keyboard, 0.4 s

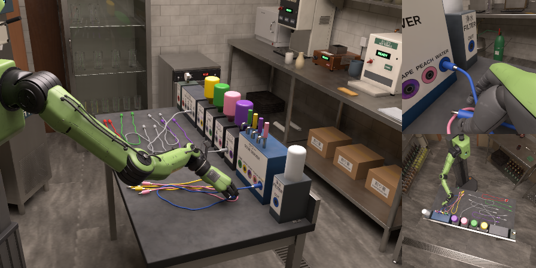R 144 811 1238, 48 80 37, 62 0 -79, 15, tips 15 26 124, 15 69 126, 6 44 75, -10 40 66. Base. Camera 845, 2 42 91, 100 -4 0

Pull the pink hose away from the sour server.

> f14 w1 j1 x2 thumb 0 1 1 index 0 -2 -1
